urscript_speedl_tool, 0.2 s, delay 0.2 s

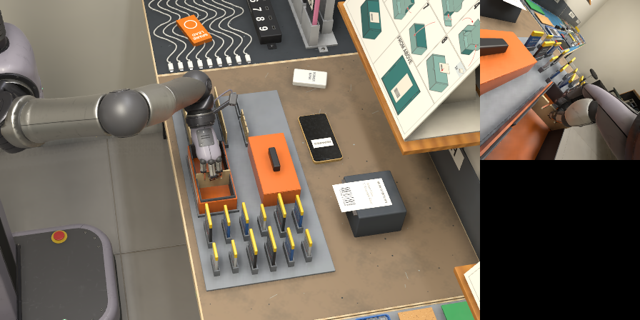R -21 1365 1142, 3 100 -5, 23 -6 -97, 0, tips 13 35 105, 20 46 105, 5 45 105, -9 34 48. Base. Camera 1433, 2 76 65, 100 -3 0

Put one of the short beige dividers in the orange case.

speedl(in_tool([0.000, 0.004, 0.011, 0.00, 0.00, 0.00]), a=5)
rq_move(255)
set_thumb([0.000, 0.000, 0.000])
set_index([0.000, 0.000, 0.000])
set_middle([0.000, 0.000, 0.000])
set_ring([0.000, 0.000, 0.000])
set_base([0.000, 0.000, 0.00])
